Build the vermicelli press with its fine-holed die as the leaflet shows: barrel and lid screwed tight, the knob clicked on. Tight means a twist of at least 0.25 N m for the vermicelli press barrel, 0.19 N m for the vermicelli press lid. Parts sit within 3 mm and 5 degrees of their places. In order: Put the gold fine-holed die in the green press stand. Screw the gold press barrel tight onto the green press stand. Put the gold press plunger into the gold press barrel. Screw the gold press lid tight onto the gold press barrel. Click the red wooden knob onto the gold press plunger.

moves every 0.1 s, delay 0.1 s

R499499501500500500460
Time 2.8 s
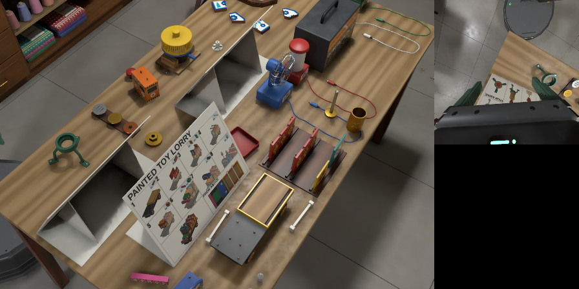C554 R342778440500600500505500600110e285673496

R506504511500493500460
R517510525500481500460
R527516539500471500460
R532518546500466500500
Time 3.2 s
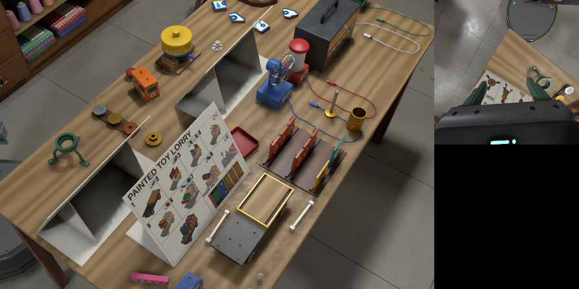C554 R345781444500600500492500600087e287673497

R534519549500463500500
R534520549500462499500
R534520549501463499500
R534520550501463499500
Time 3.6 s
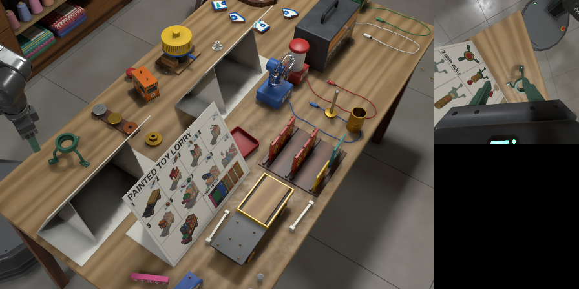C554 R361790466500600500437500578069e295675502

R535520550500463499500
R534520549500462500500
R534520549501462500500
R534520549501463499500
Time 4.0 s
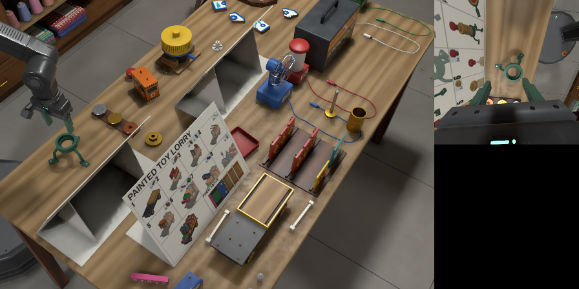C554 R376799487499600500406499533069e307680508

R534519549501463499500
R534519549500462499500
R535521548500462499500
R534522548501463500500
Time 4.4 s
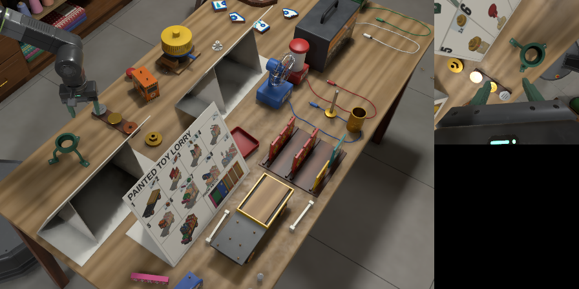C554 R391807508500600499402500478069e320688517

R532527545501463500500
R529533540501464499500
R521535529501469499500
R512532517500476499500
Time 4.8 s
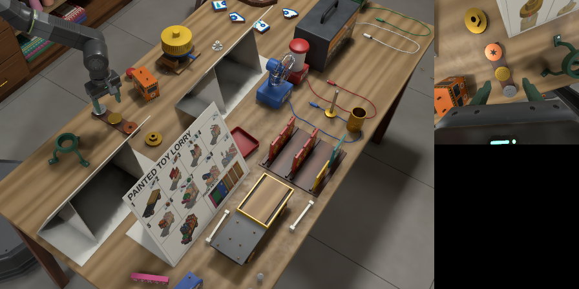C554 R404818524499600500423499436069e333700528

R504521506500485499500
R500509501
R499501499501499500500
hold
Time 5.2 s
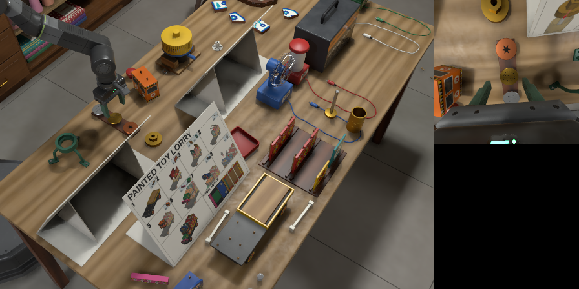C554 R407828529500600500441500419069e338706531

hold
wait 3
R499498499
hold
hold
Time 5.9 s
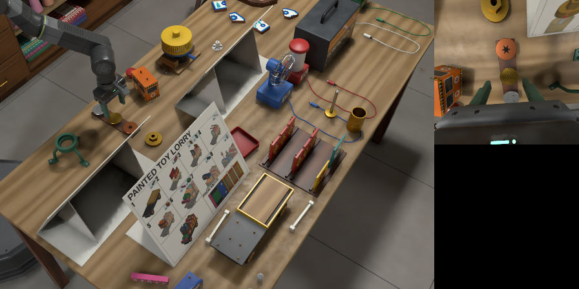C554 R407828529499600500441500419069e338707531

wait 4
R495513499
R492526498
R493529498
R497522499
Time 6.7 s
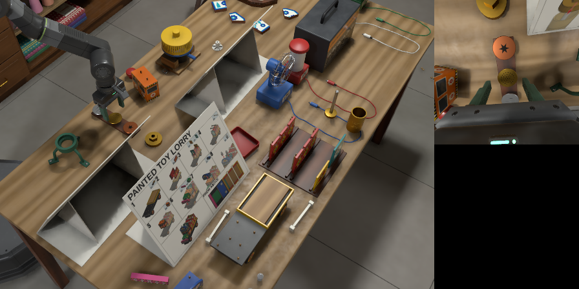C554 R405833529499600500441500419069e340709531

R498513500
hold
hold
hold
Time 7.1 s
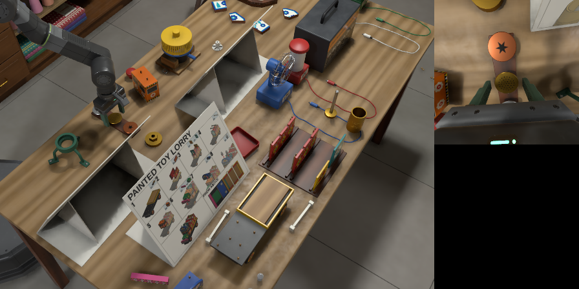C554 R405840529499600500441500419069e343712532

R499499499500500499478
hold
R499499500500500500500
hold
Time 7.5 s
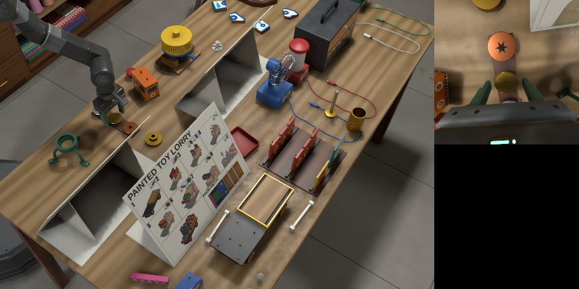C554 R404840528500600500441500419067e342712532

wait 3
R499500499500500500494
hold
hold
R499479499
R499458499
R498442499500502500500
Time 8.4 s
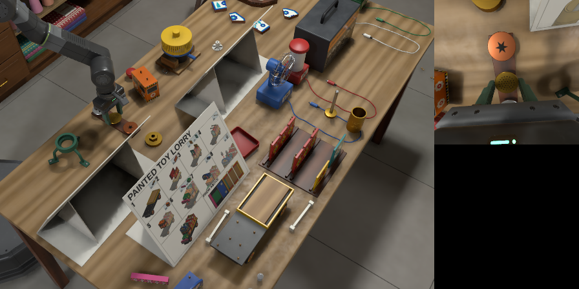C554 R405837528500600500441500419052e341710531

R495441495500503500500
R485448483500503500500
R472460469500503500500
R463476459500503500500
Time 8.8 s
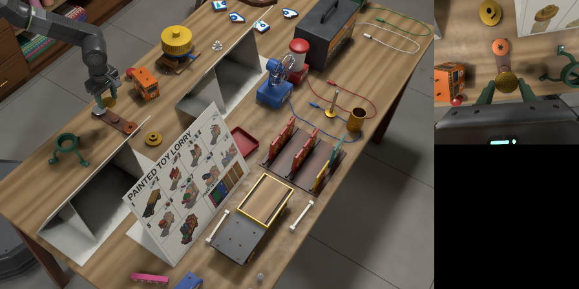C554 R402814525500600500438500421052e329697528

R458488454
R457498452500502501500
R458504453500503501500
R461516457499503500500
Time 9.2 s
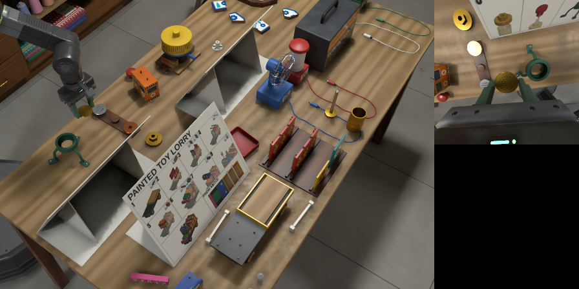C554 R385807507500600501436501424052e317686518

R466526464499503500500
R478531477
R489528489500502500500
R496517497
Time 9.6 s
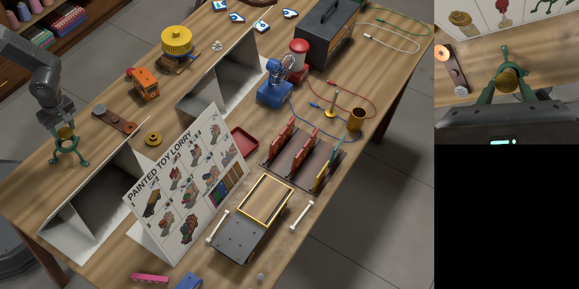C554 R372815493500600500432500426052e317686511

hold
hold
R499499500
hold
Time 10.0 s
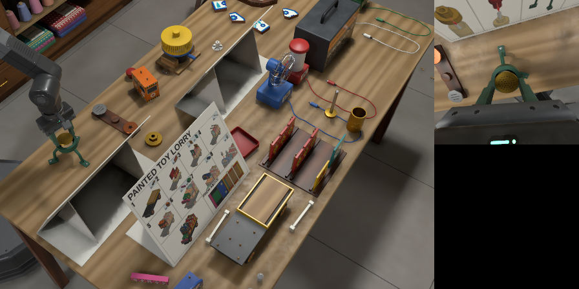C554 R371821491500600500432500427052e320688510

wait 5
R499499501
hold
hold
hold
R500503500
R500506501
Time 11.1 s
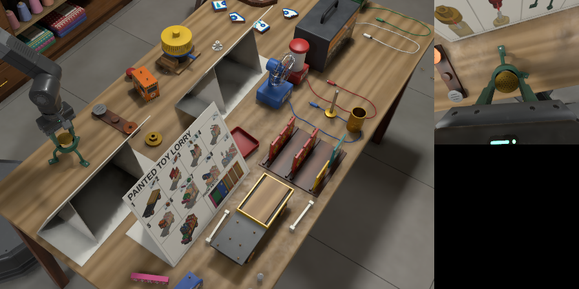C554 R371822491500600500432500427052e320688510

R500506501
R499504501
R499502500
hold
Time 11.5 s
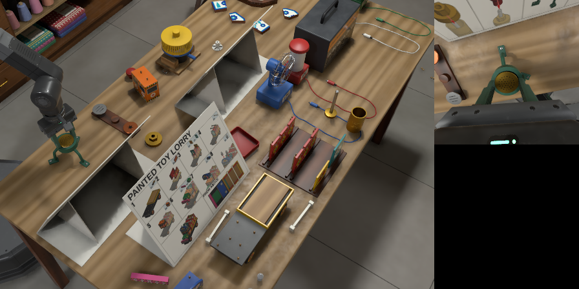C554 R371824492500600500432500427052e322689510

hold
R499499500
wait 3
R499499500500500500514
R499499500500500500511
hold
hold
